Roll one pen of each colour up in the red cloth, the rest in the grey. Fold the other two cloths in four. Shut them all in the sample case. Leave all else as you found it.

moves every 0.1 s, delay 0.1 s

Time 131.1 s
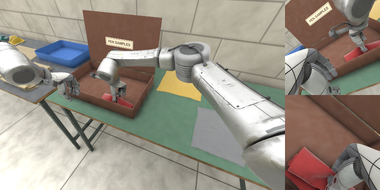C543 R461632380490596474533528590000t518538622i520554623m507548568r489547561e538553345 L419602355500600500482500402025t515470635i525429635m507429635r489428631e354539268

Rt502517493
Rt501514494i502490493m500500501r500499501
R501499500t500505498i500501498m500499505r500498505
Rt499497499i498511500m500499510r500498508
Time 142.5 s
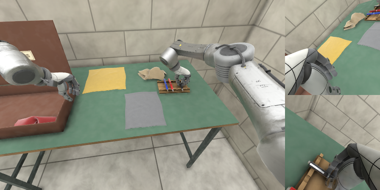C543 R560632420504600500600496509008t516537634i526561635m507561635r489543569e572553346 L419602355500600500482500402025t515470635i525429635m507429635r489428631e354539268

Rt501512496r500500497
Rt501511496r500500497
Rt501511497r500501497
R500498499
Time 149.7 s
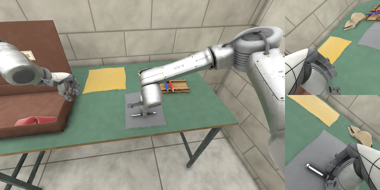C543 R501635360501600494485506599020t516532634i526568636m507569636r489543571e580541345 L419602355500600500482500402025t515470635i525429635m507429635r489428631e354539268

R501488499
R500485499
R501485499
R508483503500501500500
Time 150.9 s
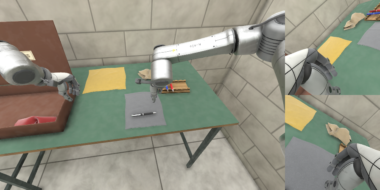C543 R514618373497600492513508599020t516532634i526568636m507569636r489543571e591530340 L419602355500600500482500402025t515470635i525429635m507429635r489428631e354539268

R515499520498518501500
R514499520498518501500
R514499519499518501500
R514499519499518502500
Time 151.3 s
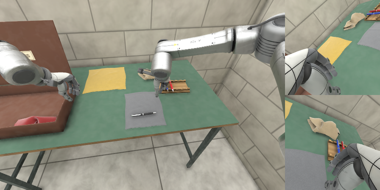C543 R519618382493599491538511592020t516532634i526568636m507569636r489543571e590532340 L419601355500600500482500402025t515470635i525429635m507429635r489428631e354539268

R515499520499517502500
R515499520499517501500
R515499519499518501500
R515499519498518501500
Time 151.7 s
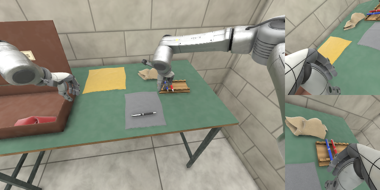C543 R525617391488599491560514579020t516532634i526568636m507569636r489543571e589534341 L419601355500600500482500402025t515470635i525429635m507429635r489428631e354539268

R515499519498517501500
R514499520499518501500
R514499520499518501500
R515498519499518502500
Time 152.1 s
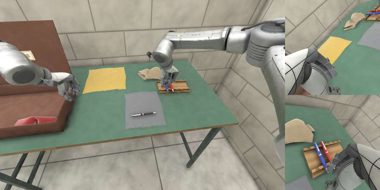C543 R530616400484598492578518560020t516532634i526568636m507569636r489543571e587536342 L419601355500600500482500402025t515470635i525429635m507429635r489428631e354539268

R515498519499517502500
R515499519499517501500
R515500519499518501500
R514504518499518501500
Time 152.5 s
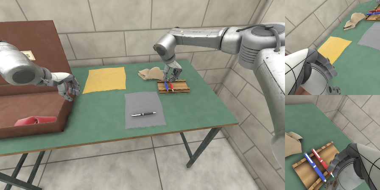C543 R536615409480598494591521537020t516532634i526568636m507569636r489543571e583539344 L419601355500600500482500402025t515470635i525429635m507429635r489428631e354539268

R515510517499517501500
R514518514499513501500
R513525510500509500500
R510524506501506499500
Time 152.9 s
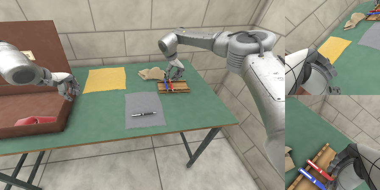C543 R542619417477597496596523514020t516532634i526568636m507569636r489543571e577545345 L419601355500600500482500402025t515470635i525429635m507429635r489428631e354539268

R507518503501503500500
R504509501501501500500
hold
hold
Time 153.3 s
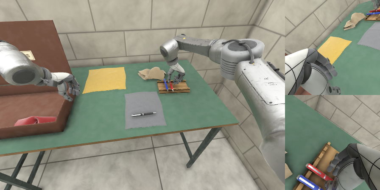C543 R545627419477597498597523508020t516532634i526568636m507569636r489543571e575550346 L419601355500600500482500402025t515470635i525429635m507429635r489428631e354539268

R500505499
R500511499
R500513499
R501510499
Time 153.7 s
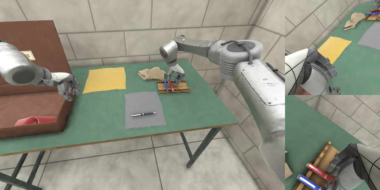C543 R545629419478597498597523509020t516532634i526568636m507569636r489543571e575551346 L419601355500600500482500402025t515470635i525429635m507429635r489428631e354539268

R501507499
R500504499
R500502499
hold
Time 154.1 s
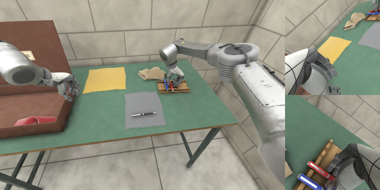C543 R545632419478597498597523509020t516532634i526568636m507569636r489543571e574553346 L419601355500600500482500402025t515470635i525429635m507429635r489428631e354539268

hold
Rt500502500i500497500m500498500
Rt501505500i500494500m500494500
Rt501505500i500494500
Rt501505500i499493500m500494500
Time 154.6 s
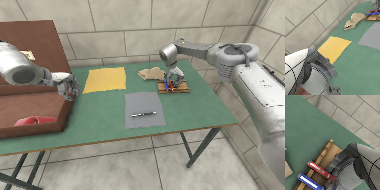C543 R545632419478597498597523509016t516534634i526566636m507566636r489543571e574553346 L419601355500600500482500402025t515470635i525429635m507429635r489428631e354539268

Rt501505500i499493500m500494500
Rt500501499i499497499m500499499
Rt501506498i499497498m500498498
Rt501512496i499496497m500497497r500501497
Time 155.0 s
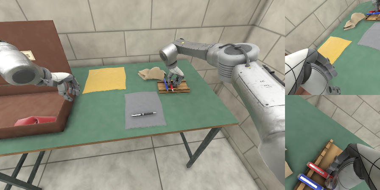C543 R545632419478597498597523509009t516536635i526560637m507561636r489543571e574553346 L419601355500600500482500402025t515470635i525429635m507429635r489428631e354539268

Rt501514496i499494498m500495498r500500497
Rt501513496r500500497
Rt501512496r500500497
Rt501512497r500500497
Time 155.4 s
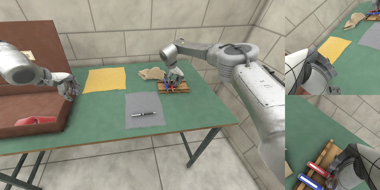C543 R545632419478597498597523509008t516537634i526561636m507562635r489544568e574553346 L419601355500600500482500402025t515470635i525429635m507429635r489428631e354539268

Rt501511497r500500497
Rt501511497r500501497
R501497499t501512496r500501497
R501494499t501512496r500501497
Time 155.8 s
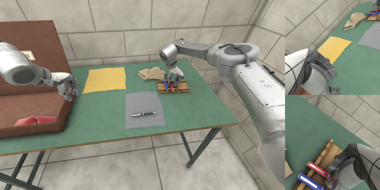C543 R545632419478597498597523509008t516537634i526561636m507562635r489544564e574553346 L419601355500600500482500402025t515470635i525429635m507429635r489428631e354539268

R500491499t501512496r500501498
R500489499t501511496r500501498
R500487499t501511497r500501499
R500488498t501512497r500501499
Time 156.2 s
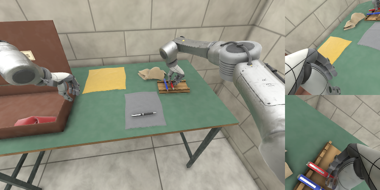C543 R545629419478597498597523509008t516537634i526561636m507562635r489545561e575551346 L419601355500600500482500402025t515470635i525429635m507429635r489428631e354539268

R500493498t501512497
R501497499t501512497
Rt501512496
Rt501512496
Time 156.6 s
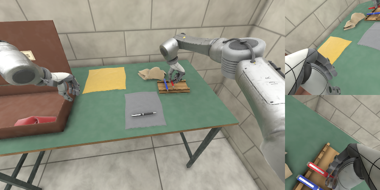C543 R545626419478597498597522509008t516537635i526561636m507562635r489546560e575549346 L419601355500600500482500402025t515470635i525429635m507429635r489428631e354539268

R499500498t501512496
R496498496500496500500t501512496
R493496492500491500500t501512496
R490494488500486500500t501512496
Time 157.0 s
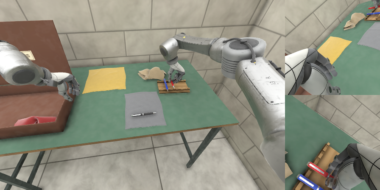C543 R544625418478597498597523511007t516538634i526561636m507562635r489546560e576549346 L419601355500600500482500402025t515470635i525429635m507429635r489428631e354539268

R487493485500483500500t501512497
R485494484499481501500t501512497
R485497483498481502500t501512497
R485499482497481502500t501512496
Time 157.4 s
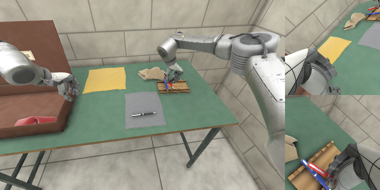C543 R539623412479597492592523533008t516537635i526561636m507562635r489546560e581544345 L419601355500600500482500402025t515470635i525429635m507429635r489428631e354539268

R485501480497482502500t501512496
R485501480497482502500t501512496
R485502480497482502500t500512496
R484502480497481502500t500512496
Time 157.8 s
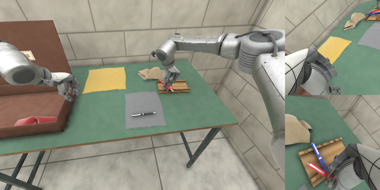C543 R533623404480596483579526555007t516538634i526561636m507562635r489546560e585542343 L419601355500600500482500402025t515470635i525429635m507429635r489428631e354539268

R484502481497481502500t500512496
R485501480497482502500t500512497
R485501480497482503500t500512497
R484502480497482503500t500512496
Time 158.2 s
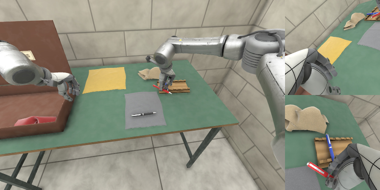C543 R526623395484595474560530574008t516537634i526561636m507562635r489546560e588542342 L419601355500600500482500402025t515470635i525429635m507429635r489428631e354539268

R484502480497482502500t500512496
R484502480498482502500t500512496e500499500
R484501480498481502500t500512496e500499500
R485501480497481502500t500512496e500500500
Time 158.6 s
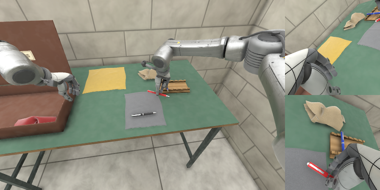C543 R520624387489594467538535586007t516538634i526561636m507562635r489546560e589542342 L419601355500600500482500402025t515470635i525429635m507429635r489428631e354539268

R485502480497482502500t500512496
R484502480497482502500t500512496
R483502480497482503500t500512496
R482504479497482502500t500512496
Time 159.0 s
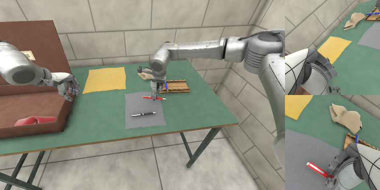C543 R513624378497592461512539591007t516538634i526561636m507562635r489546560e589542342 L419602355500600500482500402025t515470635i525429635m507429635r489428631e354539268

R481507478498483502500t500512497
R479511479498488501500t500512497
R479514481499494501500t500512496
R482513485500497501500t500512496
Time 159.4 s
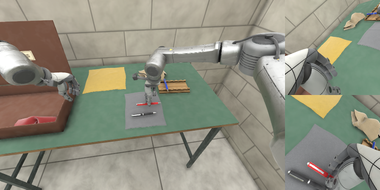C543 R506627369505591458490542590008t516537635i526561636m507562635r489546560e586545343 L419602355500600500482500402025t515470635i525429635m507429635r489428631e354539268

R487510488500498500500t500512496
R494505493500499500500t500512496
Rt500512496
R501500500t500512496
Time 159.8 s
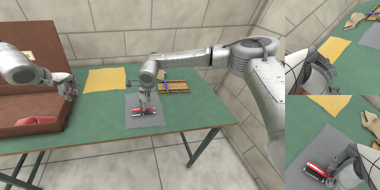C543 R500631364506590458487543590007t516538634i526561636m507562635r489546560e582547345 L419602355500600500482500402025t515470635i525429635m507429635r489428631e354539268

Rt500512496
Rt500512496
R501504499t500512496
R501508499t500512496
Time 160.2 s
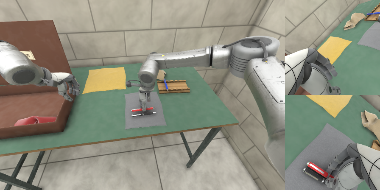C543 R500631364506591458487542590007t516538634i526561636m507562635r489546560e582547345 L419602355500600500482500402025t515470635i525429635m507429635r489428631e354539268

R500509499t500512497
R500507499t500512497
Rt500512496
Rt500512496
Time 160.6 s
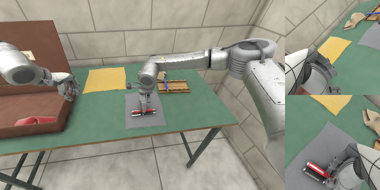C543 R500634364506590458487543590008t516537635i526561636m507562635r489546560e581549345 L419602355500600500482500402025t515470635i525429635m507429635r489428631e354539268

Rt500512496
Rt500512496
Rt500509497i499496498m499496498
R501500500t500503499i500498499m500499499
Rt500499500i500501500m500501500
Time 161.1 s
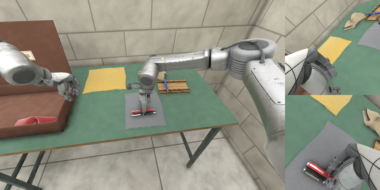C543 R500634364506591458487542590008t516537634i526561636m507562635r489546560e581549345 L419602355500600500482500402025t515470635i525429635m507429635r489428631e354539268

hold
Ri500501500m500501500
Rt500499500i500501500m500501500
Rt500497500i500503500m500503500
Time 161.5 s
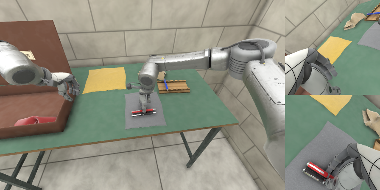C543 R500634364506591458487542590011t516536634i526563636m507563635r489546560e581549345 L419602355500600500482500402025t515470635i525429635m507429635r489428631e354539268

Rt499495500i500507500m500506500r500499503
Rt500497500i500506500m500505500r500499506
Rt500499500r500499506
Rr500499506
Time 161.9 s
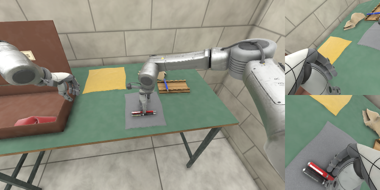C543 R500634364506591458487542590021t515532634i526569636m507569635r489545564e581549345 L419602355500600500482500402025t515470635i525429635m507429635r489428631e354539268

R500500500i500499500r500499505
Rr500499504
R500500500
R500499500r500499501
